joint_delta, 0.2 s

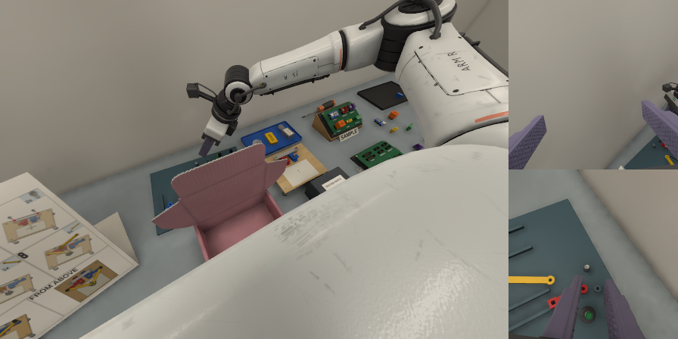R joints 101 39 -114 101 -92 42 14, 546 -91 95, 33 39 -86, 76 -65 0, 29. L joints 35 73 29 122 -73 78 0, 406 295 513, 77 -57 -28, -62 -77 -13, 128. Torso joints 391. Base. Head -30 54. Camera 133 -37 510, 50 -30 -81, -51 -86 0

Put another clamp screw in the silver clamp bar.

R485440500435549486435500 L509513490494509492500500 T495 B500500500
